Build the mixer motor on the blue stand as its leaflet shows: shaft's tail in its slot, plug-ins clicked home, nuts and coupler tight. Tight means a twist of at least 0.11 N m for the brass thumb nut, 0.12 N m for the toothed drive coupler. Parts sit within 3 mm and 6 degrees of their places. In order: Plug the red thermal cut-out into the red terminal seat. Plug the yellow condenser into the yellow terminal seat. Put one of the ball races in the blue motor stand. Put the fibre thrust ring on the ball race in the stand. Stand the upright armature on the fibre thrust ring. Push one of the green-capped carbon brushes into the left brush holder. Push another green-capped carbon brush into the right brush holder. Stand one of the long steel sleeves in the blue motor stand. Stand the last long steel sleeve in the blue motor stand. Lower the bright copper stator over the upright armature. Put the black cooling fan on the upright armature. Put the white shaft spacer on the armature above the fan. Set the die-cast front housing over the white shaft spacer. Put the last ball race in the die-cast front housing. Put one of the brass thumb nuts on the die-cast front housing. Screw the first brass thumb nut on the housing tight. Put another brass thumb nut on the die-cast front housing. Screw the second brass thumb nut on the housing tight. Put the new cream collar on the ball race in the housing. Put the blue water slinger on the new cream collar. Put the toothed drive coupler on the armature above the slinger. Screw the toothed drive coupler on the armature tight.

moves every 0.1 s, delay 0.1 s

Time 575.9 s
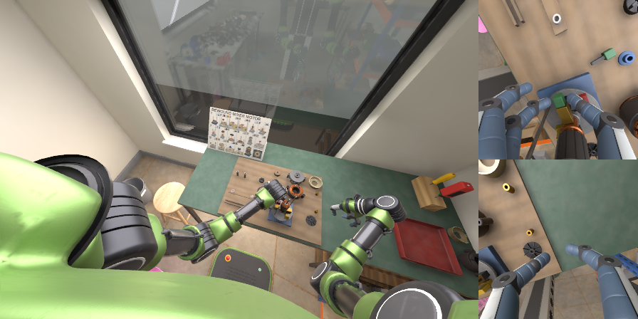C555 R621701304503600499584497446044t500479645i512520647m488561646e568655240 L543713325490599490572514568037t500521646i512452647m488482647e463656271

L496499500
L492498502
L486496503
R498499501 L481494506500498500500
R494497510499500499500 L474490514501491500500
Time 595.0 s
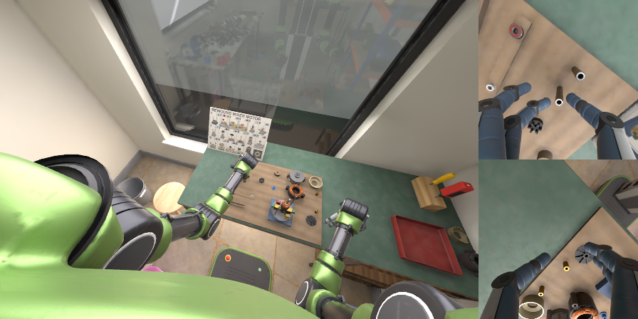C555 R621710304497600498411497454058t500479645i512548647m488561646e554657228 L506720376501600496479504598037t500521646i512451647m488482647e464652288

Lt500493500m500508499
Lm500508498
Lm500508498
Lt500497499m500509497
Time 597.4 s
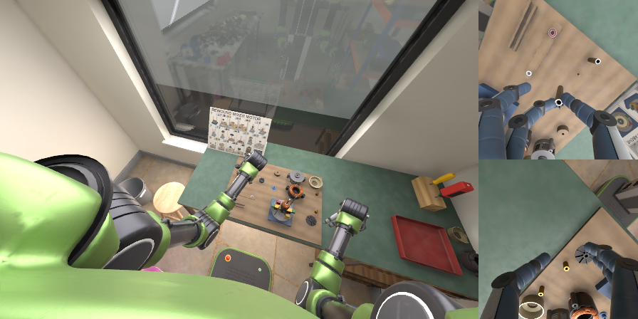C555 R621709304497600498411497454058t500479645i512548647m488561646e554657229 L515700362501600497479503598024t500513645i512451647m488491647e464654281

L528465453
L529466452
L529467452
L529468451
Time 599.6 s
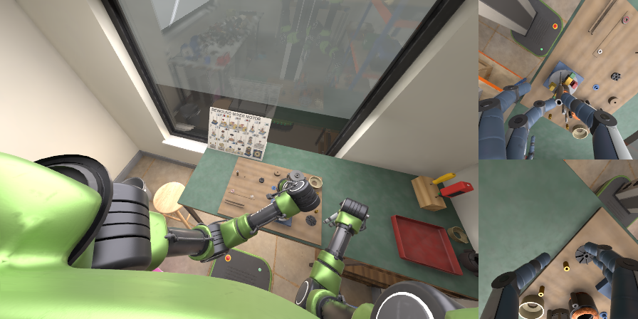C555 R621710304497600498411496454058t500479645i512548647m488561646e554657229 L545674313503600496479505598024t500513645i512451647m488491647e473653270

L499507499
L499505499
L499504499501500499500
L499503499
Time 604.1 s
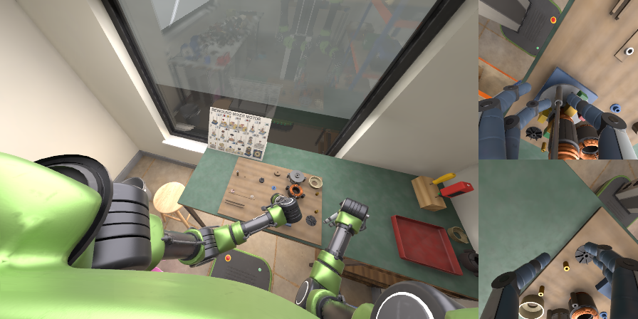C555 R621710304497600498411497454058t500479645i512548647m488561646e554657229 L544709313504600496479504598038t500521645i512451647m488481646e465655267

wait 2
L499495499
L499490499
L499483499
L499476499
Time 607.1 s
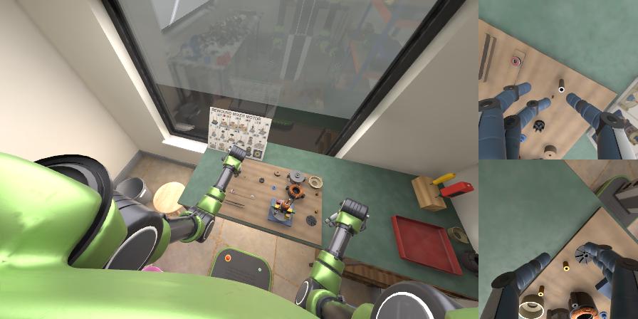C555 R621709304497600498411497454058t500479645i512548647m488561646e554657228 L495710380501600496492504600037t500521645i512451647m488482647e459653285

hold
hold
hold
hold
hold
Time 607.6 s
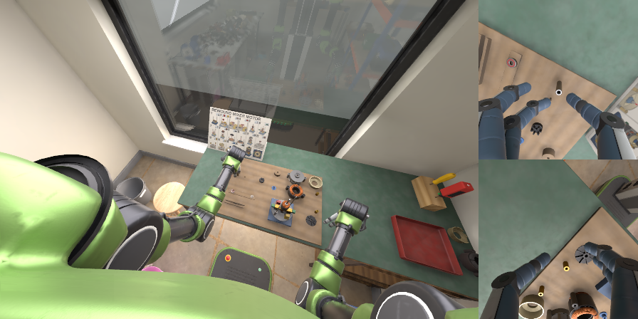C555 R621709304497600498411497454058t500479645i512548647m488561646e554657228 L494711380501600496492504600037t500521645i512451647m488482647e459653286

L500500499
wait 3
L500506498
L501512498501500501500
L501517498
L500516499
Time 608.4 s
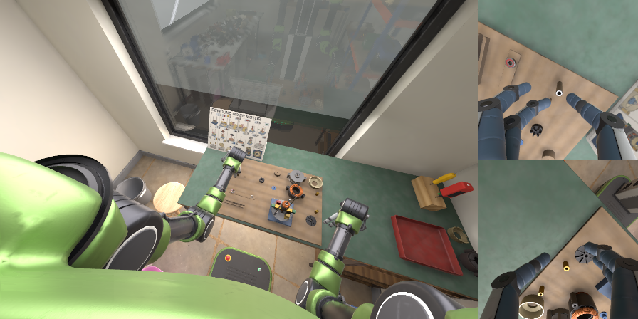C555 R621709304497600498411497454058t500479645i512548647m488561646e554657229 L494713380501600496492504600037t500521645i512451647m488482647e459653286

L499514499
L499510500
L499507500
L499504500
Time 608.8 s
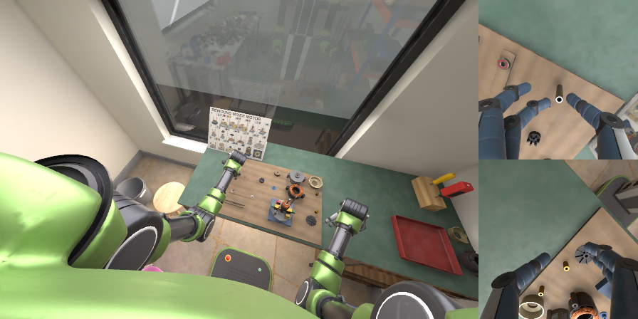C555 R621709304497600498411497454058t500479645i512548647m488561646e554657229 L494719380500600497492503600037t500521645i512451647m488482647e460653286

L500502499
L500501499
hold
hold
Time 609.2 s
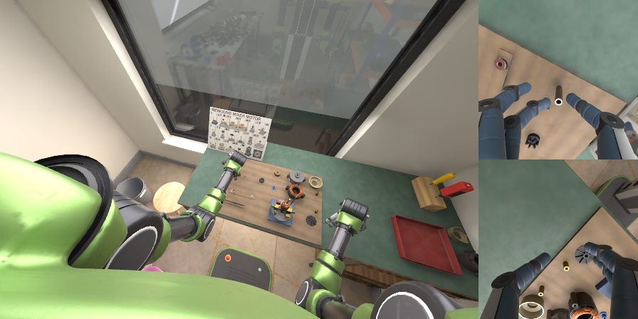C555 R621709304497600498411497454058t500479645i512548647m488561646e554657228 L494720380500600497492503600037t500521645i512451647m488482647e460653286

L499499499
hold
Lt500491500m500506500
hold
Lt500493500m500507500
Lm500508499
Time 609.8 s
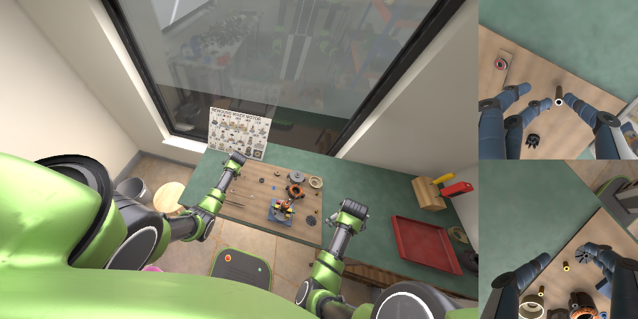C555 R621709304497600498411497454058t500479645i512548647m488561646e554657229 L494720380500600497492503600029t500515645i512451647m488486647e460653286

Lm500508499
Lt500498500m500509498
Lm500510497
Lt500495499m500512495
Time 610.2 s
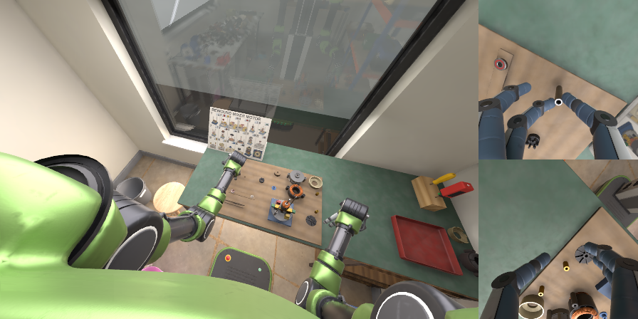C555 R621709304497600498411497454058t500479645i512548647m488561646e554657229 L494720380500600497492503600026t500514646i512451647m488490647e460653286

Lt500493498
Lt500491496m500511495
Lt500489495
hold
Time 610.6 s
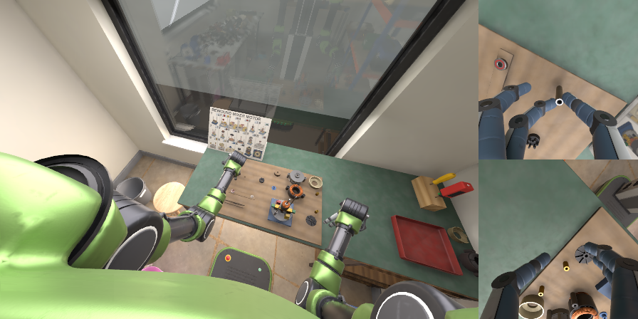C555 R621709304497600498411497454058t500479645i512548647m488561646e554657229 L494720380500600497492503600026t500514646i512451647m488492647e460653286

hold
L499496499
L499492499
L500487499
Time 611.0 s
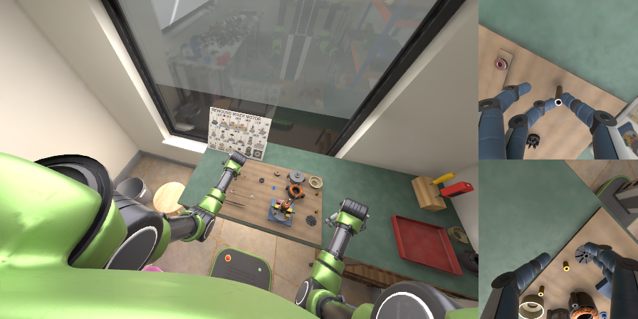C555 R621709304497600498411497454058t500479645i512548647m488561646e554657228 L494720380500600497492503600024t500512645i512451647m488491647e460653286

L501482498
L508475493
L517469486500501500500
L529465477
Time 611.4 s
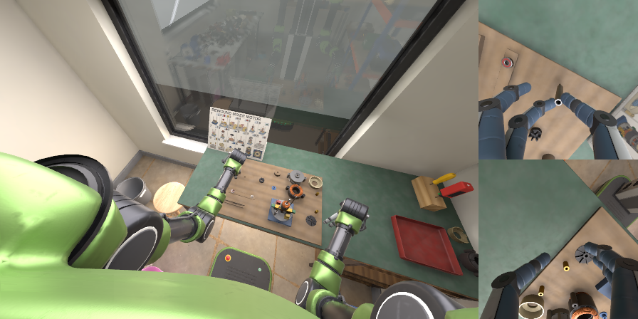C555 R621709304497600498411497454058t500479645i512548647m488561646e554657228 L495714379500600497492503600024t500512645i512451647m488491647e460653285

L538464470
L543464466
L545466464499501500500
L546467464
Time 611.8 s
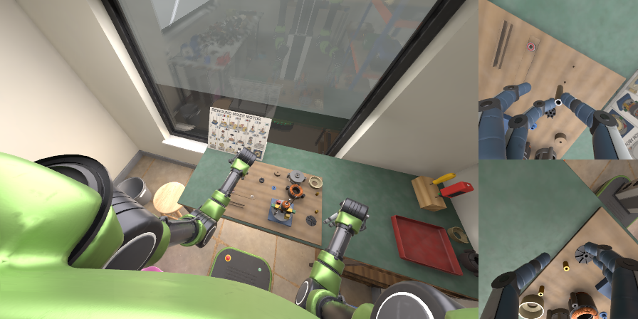C555 R621709304497600498411497454058t500479645i512548647m488561646e554657229 L507702371500600498493502600024t500512645i512451647m488491647e461654282

L547469464
L548469463
L548470463499501500500
L548471462
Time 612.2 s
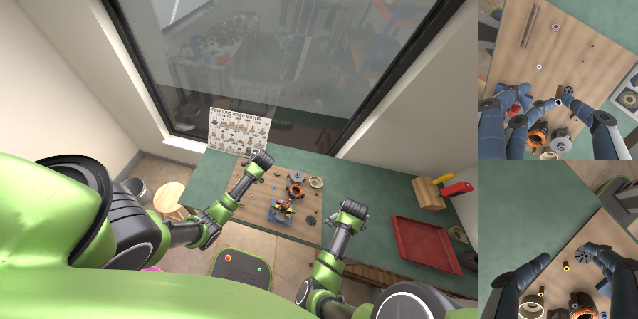C555 R621710304497600498411497454058t500479645i512548647m488561646e554657229 L523691358500600497493503600024t500512645i512451647m488491647e466653280

L547472462
L548473462500501499500
L548474462
L549475462500501500500
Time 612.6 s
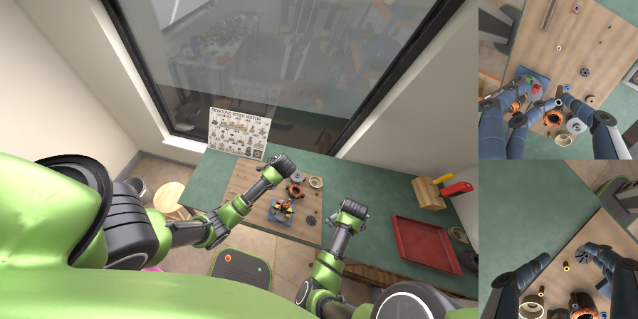C555 R621710304497600498411497454058t500479645i512548647m488561646e554657229 L540682345500600497494503600024t500512645i512451647m488491647e474651280

L548476462499501500500
L546479464
L542483466
L533491473500501500500
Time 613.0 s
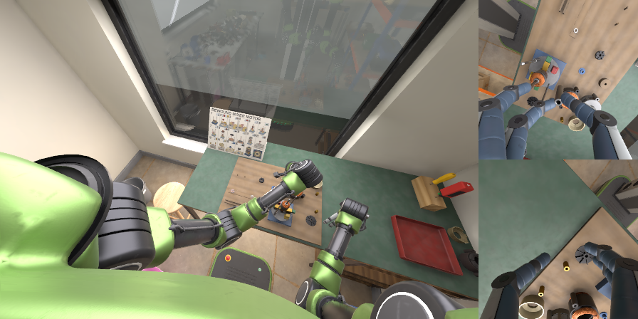C555 R621710304497600498411497454058t500479645i512548647m488561646e554657229 L557674332500600497496503600024t500512645i512451647m488491647e485647280

L524497480
L513500488
hold
hold
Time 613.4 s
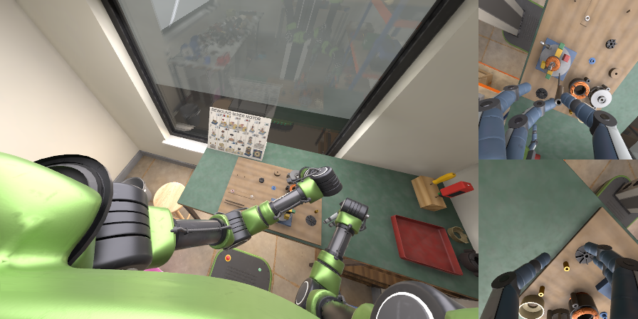C555 R621710304497600498411496454058t500479645i512548647m488561646e553657229 L566672324499600497496503600024t500512645i512451647m488491647e491645278

hold
L499499500500500499500
hold
L499501500498500498500
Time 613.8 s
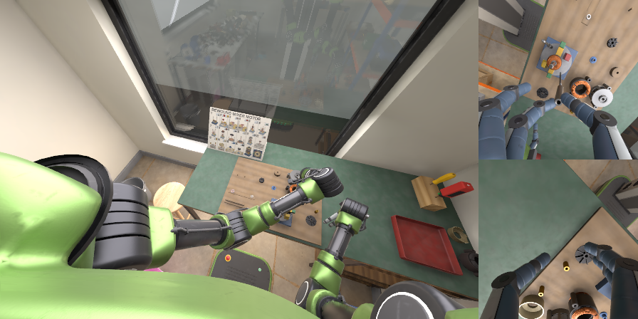C555 R621710304497600498411496454058t500479645i512548647m488561646e554657229 L567672324500600497496503600024t500512645i512451647m488491647e492644278

L498504501496500497500
L498506501495500496500
L498506501
L498505500
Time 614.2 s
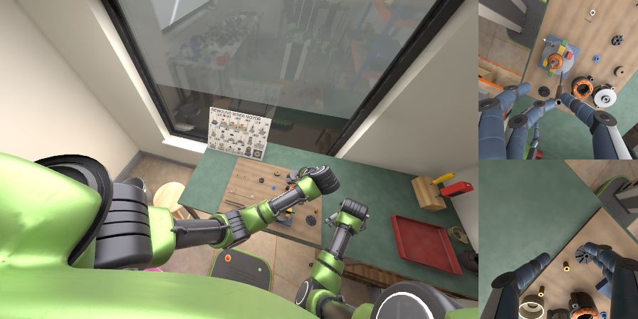C555 R621710304497600498411496454058t500479645i512548647m488561646e554657229 L567673325503600493497508600024t500512645i512451647m488491647e491645279

L498505499
L499505499
L499506499
L499505499
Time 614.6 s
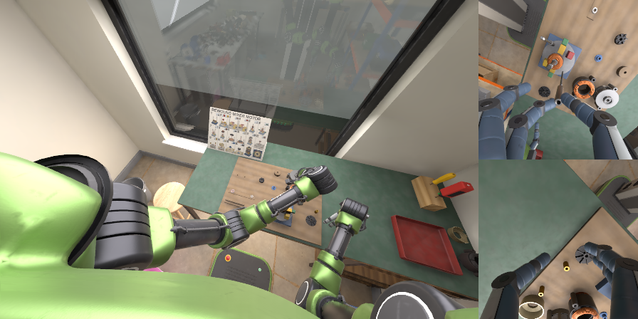C555 R621710304497600498411497454058t500479645i512548647m488561646e554657229 L567675325504600492497508600024t500512645i512451647m488491647e490645279

L498505499
hold
hold
L499500499
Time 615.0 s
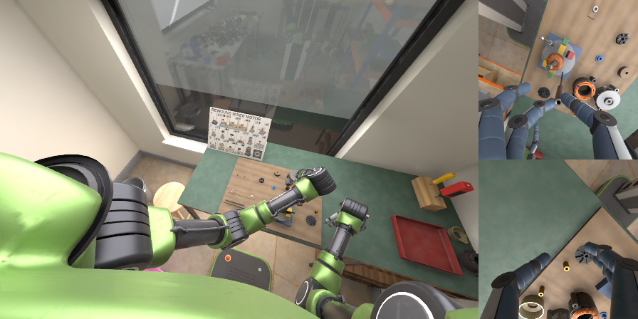C555 R621710304497600498411496454058t500479645i512548647m488561646e554657229 L567677325504600492497508600024t500512645i512451647m488491647e489646279

hold
hold
hold
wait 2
L498498500
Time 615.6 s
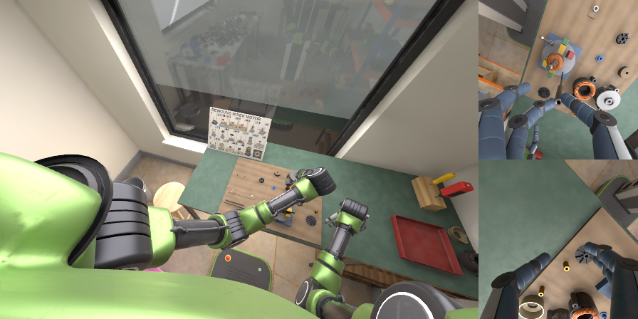C555 R621710304497600498411496454058t500479645i512548647m488561646e554657229 L567677325504600492497508600024t500512645i512451647m488491647e489646279

hold
hold
L498499499
hold
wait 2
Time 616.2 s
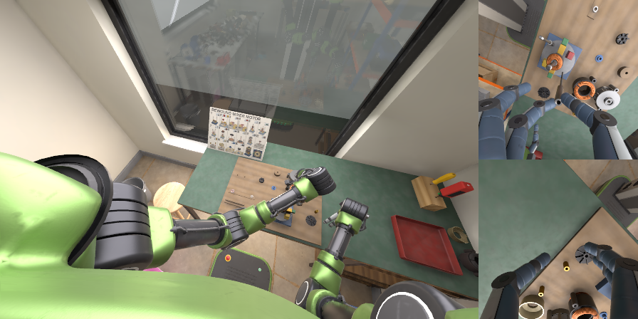C555 R621710304497600498411496454058t500479645i512548647m488561646e554657229 L567677325504600492497508600024t500512645i512451647m488491647e489646279

L499509499
L499520499
L498527499
L498529499
L499529500
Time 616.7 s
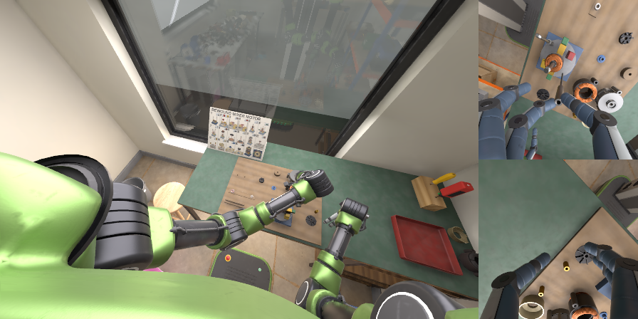C555 R621710304497600498411496454058t500479645i512548647m488561646e554657229 L567683325504600492497508600024t500512645i512451647m488491647e488646278

L498530499
L499529499
L499529499
L499529499
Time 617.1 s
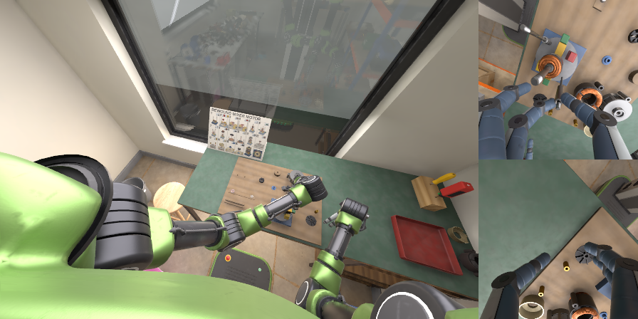C555 R621710304497600498411497454058t500479645i512548647m488561646e554657229 L567693325504600492497508600024t500512645i512451647m488491647e487647278

L498529499
L499526499
L499522499
L499516500
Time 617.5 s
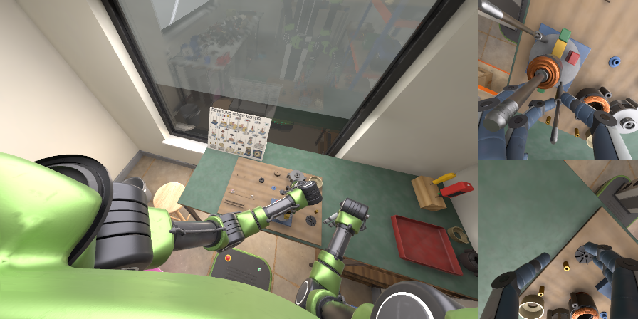C555 R621710304497600498411497454058t500479645i512548647m488561646e554657229 L567703325504600492497508600024t500512645i512451647m488491647e486648277

L499512499
L499508499t500501501m500505497
L499505499m500507496
L499503500m500508496
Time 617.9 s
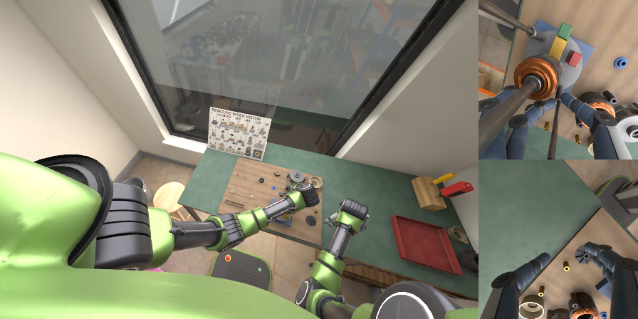C555 R621710304497600498411496454058t500479645i512548647m488561646e554657229 L567708325504600492497508600025t500513645i512451647m488491647e486648277

Lt500498500m500510495
Lt500495499m500511495
Lt500493498
hold
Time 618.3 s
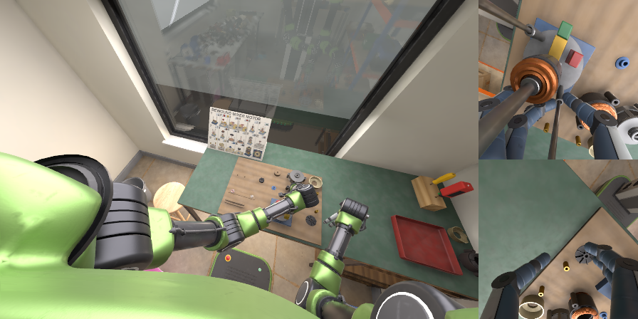C555 R621710304497600498411497454058t500479645i512548647m488561646e554657229 L567709325504600492497508600026t500515647i512451647m488492646e486647278

Lt500498499m500502500
Lt500507499m500495499
Lt500506498m500495499
Lt500506498m500495499
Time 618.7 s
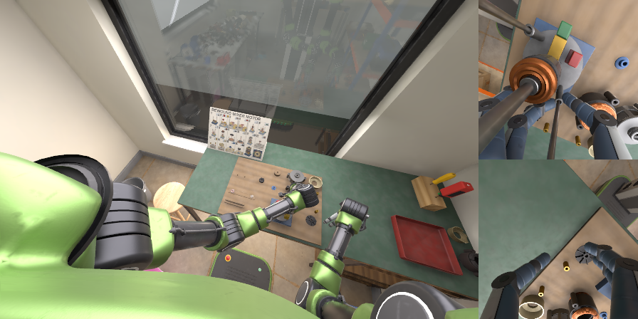C555 R621710304497600498411496454058t500479645i512548647m488561646e554657229 L567709325504600492497508600027t500515646i512451647m488490646e486647277

Lt500506500m500494500
Lt500503501m500494501
Lt500500501m500496501
Lm500498501
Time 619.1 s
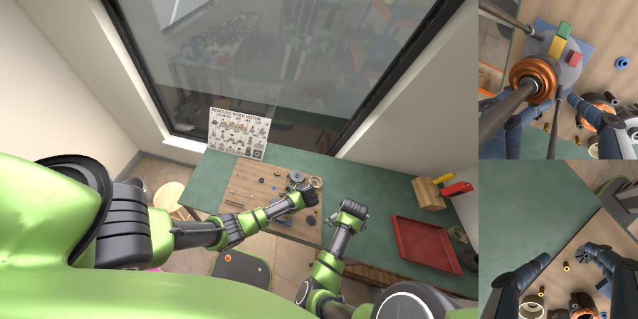C555 R621710304497600498411496454058t500479645i512548647m488561646e554657229 L567709325504600492497508600038t500523645i512451647m488484645e486647277

hold
Lt500499500
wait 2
L498495499t500515500i500514500m500483500
L498489499t500524500i500505500m500474500
L498482499t500529500i500494500m500469500
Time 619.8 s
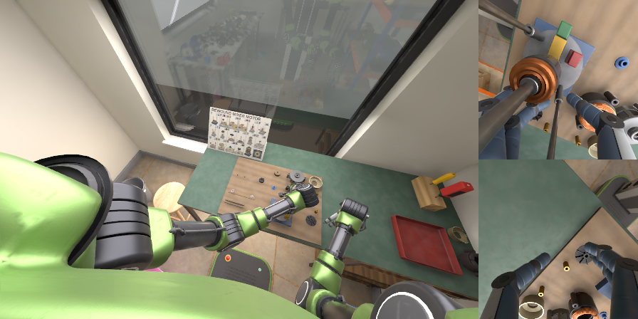C555 R621710304497600498411496454058t500479645i512548647m488561646e554657229 L567709325504600492497508600040t500524646i512454647m488479647e486648277

L499476499t500525500i500484500m500474500
L499466499
L499457499t500508499
L498451499
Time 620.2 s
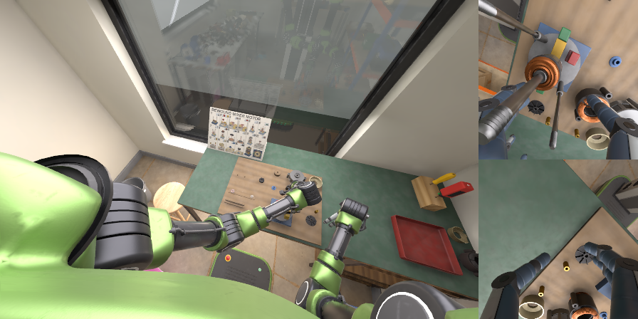C555 R621710304497600498411496454058t500479645i512548647m488561646e554657229 L567702325504600492497508600093t500555646i512445647m488446647e486648277

L500450501500501500500
L507453513500508501500
L516459526501517501500
L524470540502524501500
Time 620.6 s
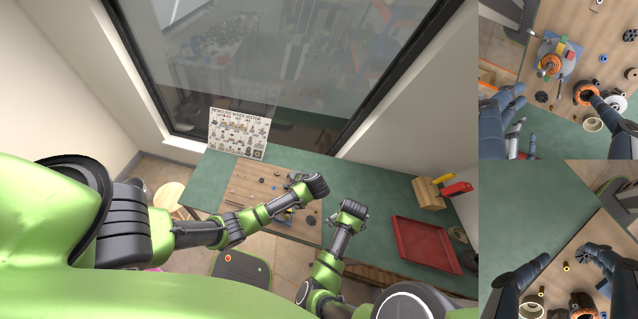C555 R621710304497600498411497454058t500479645i512548647m488561646e554657229 L568685326504600492499508600098t500558645i512443647m488443647e488646279

L529485546502527501500
L527508544503529500500
L523530536503530500500
L515548524503530499500
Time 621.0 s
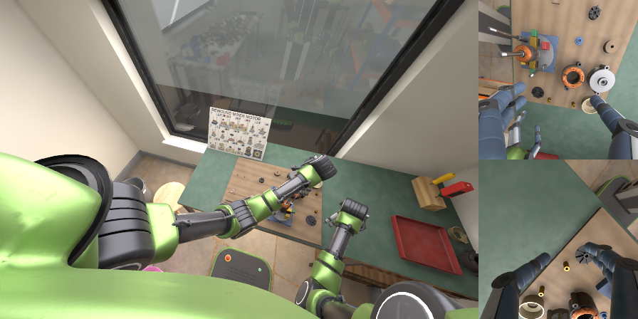C555 R621710304497600498411496454058t500479645i512548647m488561646e554657229 L577679340500600493529506595098t500558645i512443647m488443647e497639287

L509556514503529498500
L503557506503526498500
L501553502503522498500
L500545500502518498500
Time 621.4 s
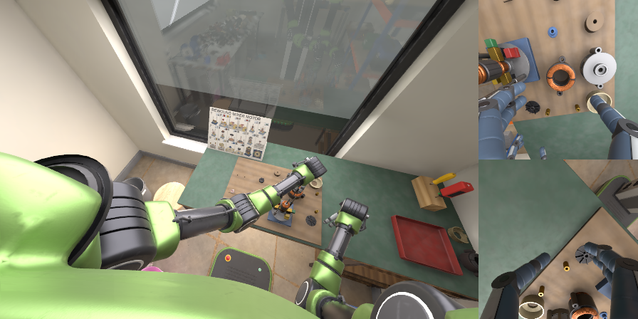C555 R621710304497600498411497454058t500479645i512548647m488561646e554657228 L582696347498600497560504580098t500558645i512443647m488443647e498637291

L499536499501514499500
L498522499501508499500
hold
hold
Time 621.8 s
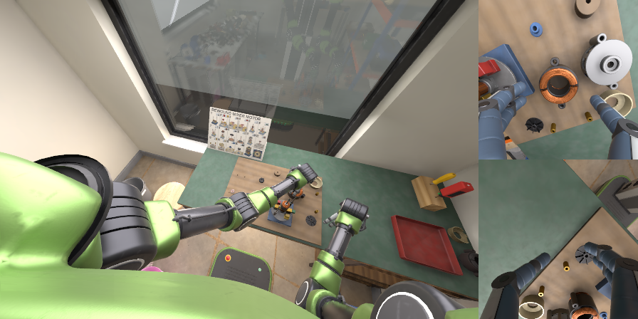C555 R621710304497600498411496454058t500479645i512548647m488561646e554657228 L582709348498600498574502568098t500558645i512443647m488443647e498637292

hold
L499499499
hold
L500505499
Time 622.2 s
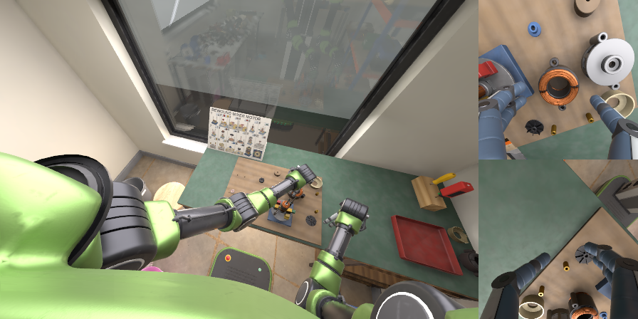C555 R621710304497600498411497454058t500479645i512548647m488561646e554657229 L582710348499600499574502567098t500558645i512443647m488443647e497637292

L500514499
L500522499
L499524499
L499521499
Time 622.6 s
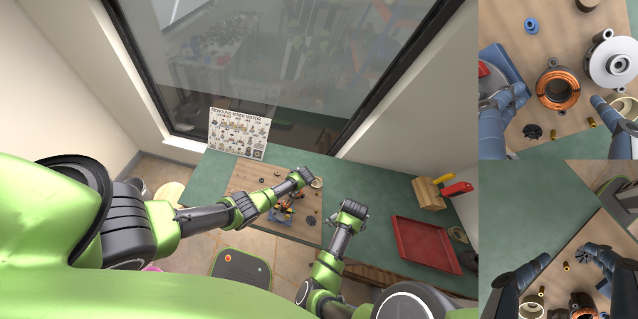C555 R621710304497600498411497454058t500479645i512548647m488561646e554657229 L582715348499600499574502567098t500558645i512443647m488443647e499636292

L498516499
L499511499
L499508499
L498506499
